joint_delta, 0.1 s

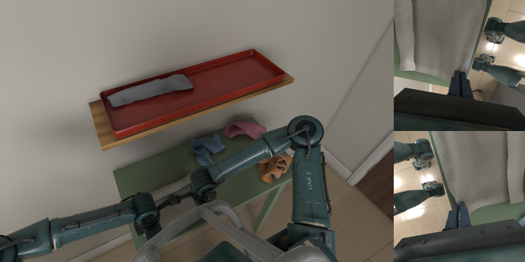R joints 119 33 -118 126 -78 68 -6, 345 -108 51, 3 0 -100, 100 1 3, 5. L joints 114 26 -111 122 102 -71 0, 345 65 51, 3 0 -100, -100 -1 -3, 3. Torso joints 251. Base. Camera 53 44 836, 60 -29 -75, -44 -90 -1

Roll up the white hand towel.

R500504513458534521452499 L510500503459538486451501 T499 B500500500
